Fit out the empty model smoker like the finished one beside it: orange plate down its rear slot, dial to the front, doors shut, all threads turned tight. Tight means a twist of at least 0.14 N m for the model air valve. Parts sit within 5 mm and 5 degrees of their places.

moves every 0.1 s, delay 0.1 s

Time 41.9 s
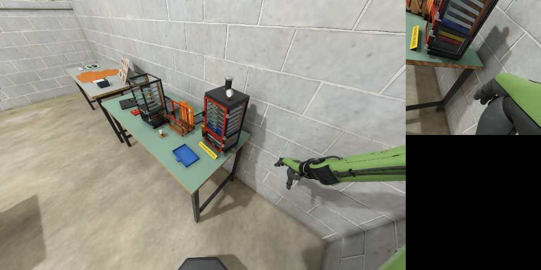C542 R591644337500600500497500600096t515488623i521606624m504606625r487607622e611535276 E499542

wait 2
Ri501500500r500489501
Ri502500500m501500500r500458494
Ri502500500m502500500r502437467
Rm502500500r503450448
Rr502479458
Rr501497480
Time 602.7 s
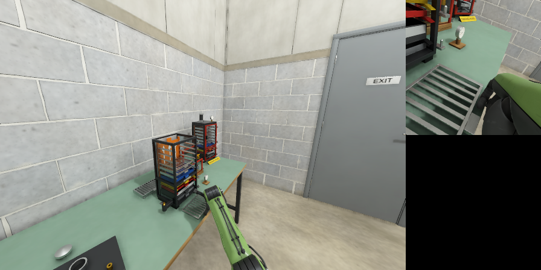C513 R504647414475596510545502589031t516516608i516578608m507544570r490540564e530620319 E470513

Rr500500501
hold
hold
R500493501
R499485501
R499476501
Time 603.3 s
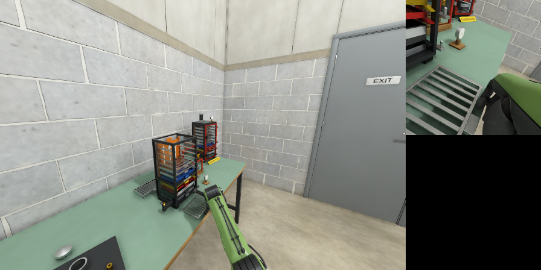C513 R504645414476596510545502589030t516516608i516578607m507543574r490540566e530620319 E470513

R500474499
R501477499
R500483499500500500500
R500491500
hold
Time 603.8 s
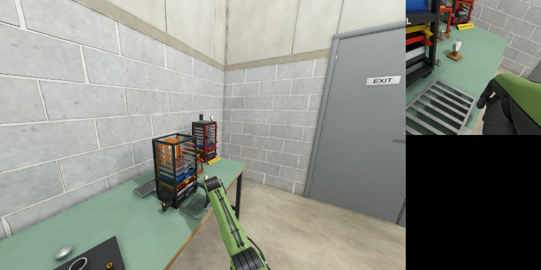C513 R504635414476596511545501589030t516516608i516578607m507543574r490540566e529616322 E470513

R500500500
hold
E500502
E501519
E501546
E502574
E502586
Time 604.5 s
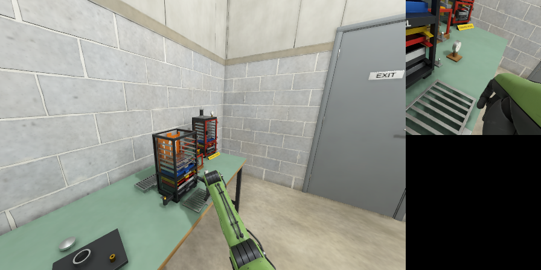C516 R504633414476596511546501589030t516516608i516578607m507543574r490540566e530614322 E470516

E502575
hold
hold
hold
hold
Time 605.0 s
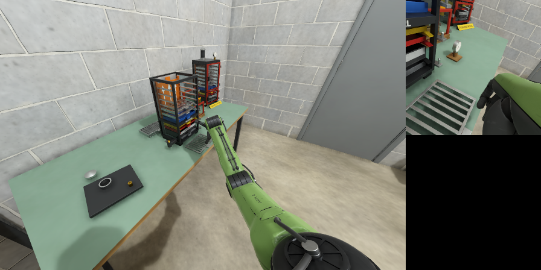C535 R506625415476596511547501588030t516516608i516578607m507543574r490540566e530607323 E471535

hold
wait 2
R500501500501502501500t500501500i500499500
R501503500502503502500t500503500i500496499m500500499r500501499
R502504499503503503500t500501500i500499500m499500500r500501500
R501504499503503502500t500503499i500497499m500500499r500500499
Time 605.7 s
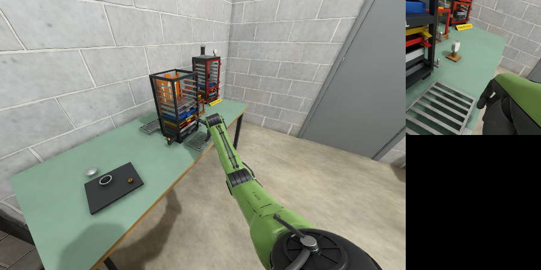C536 R506626415475596513548501588029t516517608i516577607m507543574r490540565e531607322 E471536

R500502499501502502500t500499499i500501500m500500501r500500501
R500501500
R500500500500500500500i500502501r500500501
hold
hold
R499502499501501502500
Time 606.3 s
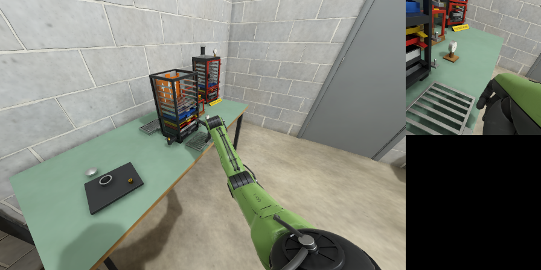C536 R507627415473595516551500586029t516517607i516577608m506543574r490540566e532609321 E471536

R498506498502502503500
R498512499502502503500
R498515500
R499518501501500501500
R499518501501500501500
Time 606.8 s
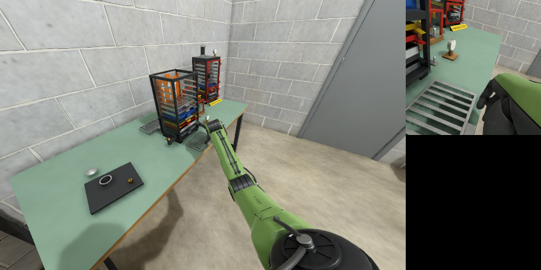C536 R506631415470594518553500585029t516517607i516577608m506543574r490540566e533611319 E471536

R499517500
R499515500500500501500
R499510500
hold
hold
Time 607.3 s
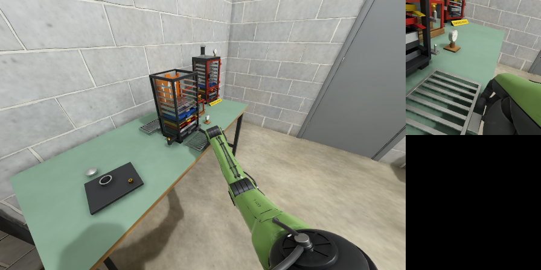C536 R505639415469593519553500585029t516517607i516577608m506543574r490540566e533614317 E471536

hold
Rt500505500i500495500
hold
Rt501504500i501495500
Rt501503500i501495500
Ri501495500
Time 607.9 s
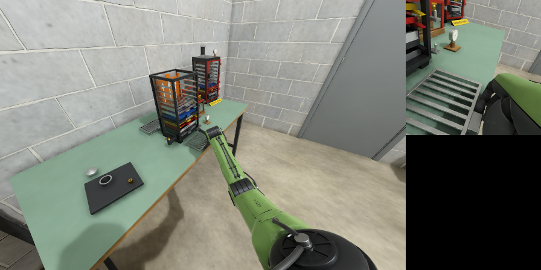C536 R505639415469593519553500585022t516521607i517572608m506543574r490540566e533614317 E471536

Ri500495500
Rt500503500i500495500
Ri499500500
Rt500500499i500499500
Rt500505498i501493497m500500499r500500499
Rt501511496i502487494m500500497r500500497
Rt502516494i503484491
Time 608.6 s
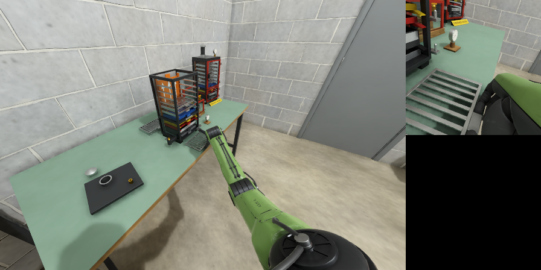C536 R505639415469593519553500585015t517524606i517566608m506543574r490540566e533614317 E471536

Ri503484492m500500497r500500497
Rt502517493i504483491m500500497r500500497
Rm500500497
Ri502482491m500500497r500500497
hold
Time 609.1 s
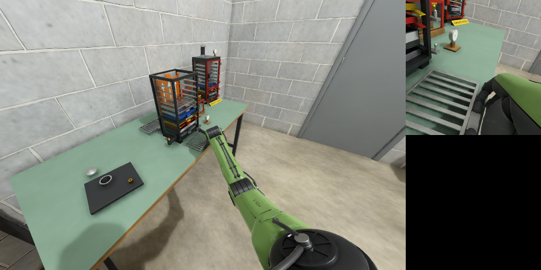C536 R505639415469593519553500585014t518526606i522566608m506543569r490541561e533614317 E471536

Ri500482490m500500497r500501497
hold
R501501500m500500497r500501498
hold
hold
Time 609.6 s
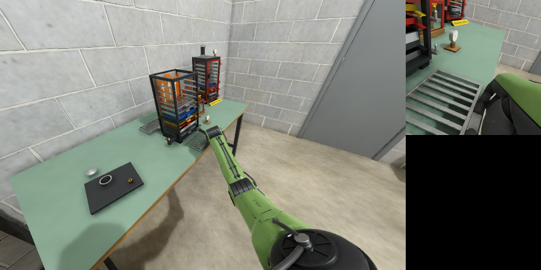C535 R505638415469593519552500585014t518526607i517566608m506543565r490542557e533614317 E471536

R501501500m500501499r500497501
hold
Rr500497501
Rr500498501
hold
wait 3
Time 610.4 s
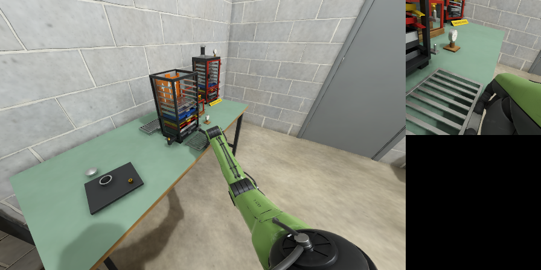C535 R506638415469593519553500585015t518526607i517566608m506544563r490537559e533614317 E471536

hold
R498493501
R497484502501500501500
R495477503
R496476502
R494475503501500501500
R493476504501500502500
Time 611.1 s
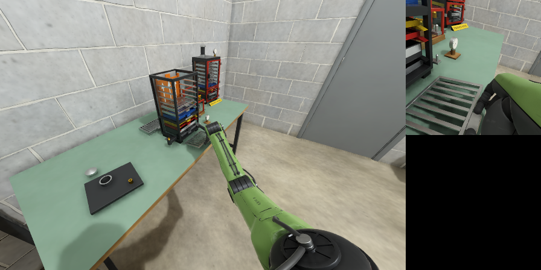C536 R504631416468593520553500585015t518526607i517566608m506544563r490537559e532611319 E471536

R490475505502500503500
R489473507502500503500
R488471508502500504500
R488471507502500504500
R489469505503500504500
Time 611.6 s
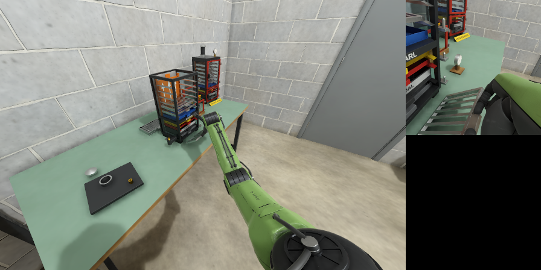C536 R499618419464591522553500585015t518526607i518566608m506544563r490537559e528606323 E471536

R491467504
R494469503502500502500
R496476502
R498487501
hold
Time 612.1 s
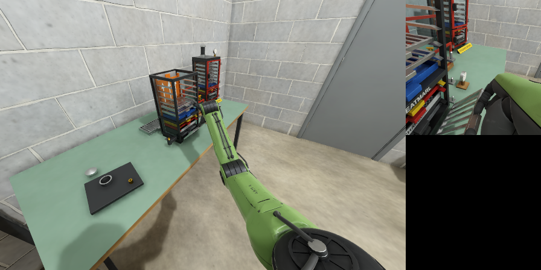C536 R496603421460588525553500585015t518526607i518566608m506544563r490537559e525599327 E471536

R499499500500500500500
hold
E499498
R500500499 E497481
E493455
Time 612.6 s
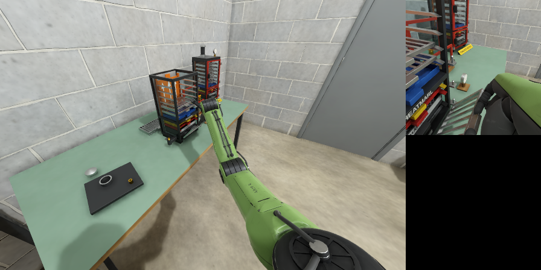C535 R495602421460588525553500585015t518526607i518566608m506544563r490537559e524598328 E471536

E490429
E489420
E491435
hold
hold
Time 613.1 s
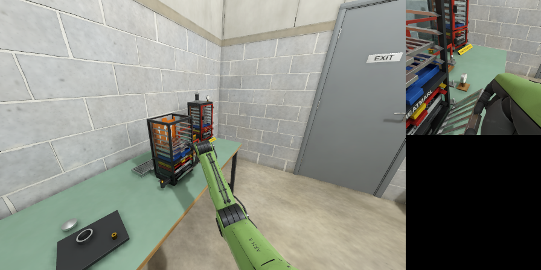C518 R486609419459588523549500587015t518526607i518566608m506544563r490537559e520605327 E468519

hold
hold
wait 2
R501498500
R510493501500503500500
R518484503500505500500
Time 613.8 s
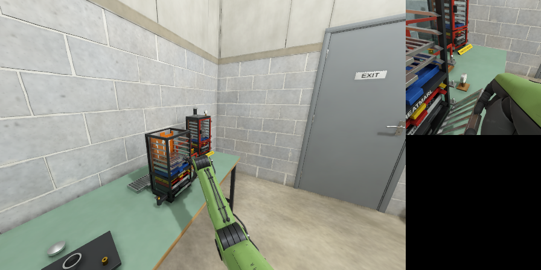C515 R485611419459588523548500588015t518526607i518566608m506544563r490537559e519607328 E468515

R520469503500504500500
R515456502500502500500
R508446500500500500500
R502444498500497500500
R500443496500496499500
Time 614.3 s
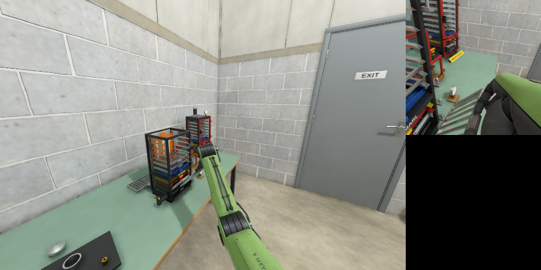C515 R492594421460588525553500585015t518526607i518566608m506544563r490537559e520597332 E468515

R500443494500495499500
R500444491500495500500
R501447490500495500500
R501459491501496500500
R501471493
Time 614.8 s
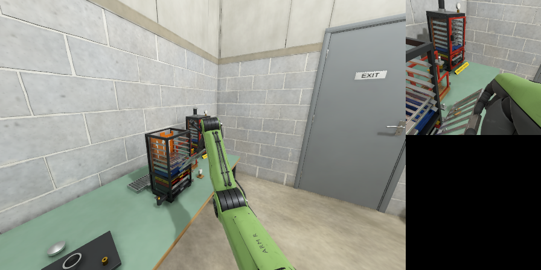C515 R493566417459589521546500589015t518526607i518566608m506544563r490537559e517578337 E468515

R500485496500499500500
R500492498
hold
hold
hold
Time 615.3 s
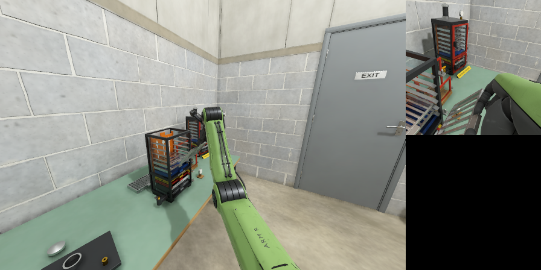C515 R493558415459589521543499590015t518526607i518566608m506544563r490537559e516573337 E468515

R499499500500500500500
R498499501
R493500504501500502500
R488500508502500503500
R484501510502500504500
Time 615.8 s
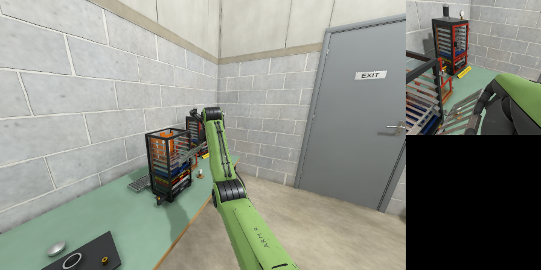C515 R492558416458588521543499590015t518526607i518566608m506544563r490537559e516572337 E468515

R483500510502500504500
R483500509502500504500
R484500508502499504500
R487500506502500503500
R491499505502500502500
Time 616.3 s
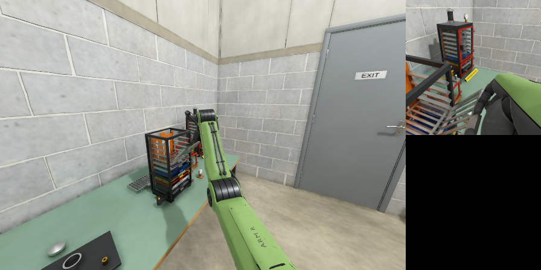C515 R484559421452585523543499590015t518526607i518566608m506544563r490537559e512570337 E468515

R496499504
R499499503
R499499502500500501500
R498499501501501502500
R497499500
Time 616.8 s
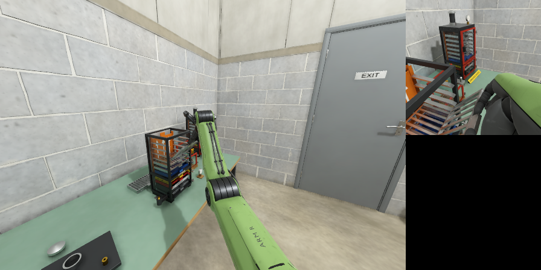C515 R482559423450583524543499590015t518526607i518566608m506544563r490537559e511570336 E468515

R497500500501501502500
R497499500501501502500
R497500500501501502500
R497500500501501502500
R496500501501501502500
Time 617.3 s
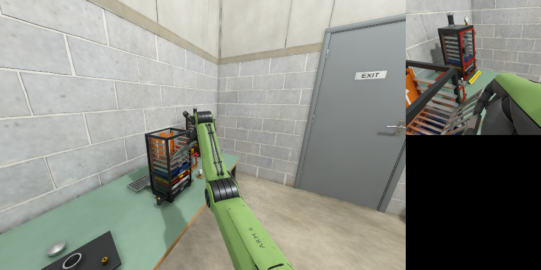C515 R480559423448581527545499590015t518526607i518566608m506544563r490537559e511571336 E468515

R496500500501501502500
R497501500501501502500
R497501500502501502500
R497500500502501502500
R497501500501501502500
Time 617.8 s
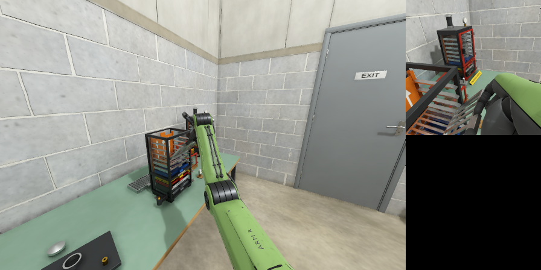C515 R479559424446579529546499589015t518526607i518566608m506544563r490537559e510573336 E468515

R498502499
R501505498
R505508496499500498500
R509513495498500496500
R510516494497500496500
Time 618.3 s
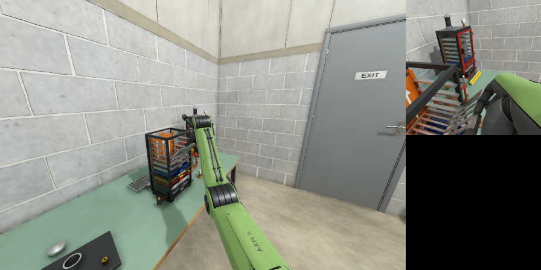C515 R479561423446579530547499588015t518526607i518566608m506544563r490537559e511576336 E468515

R509518494497500496500
R507517495497500496500
R504511497
R502505499
hold
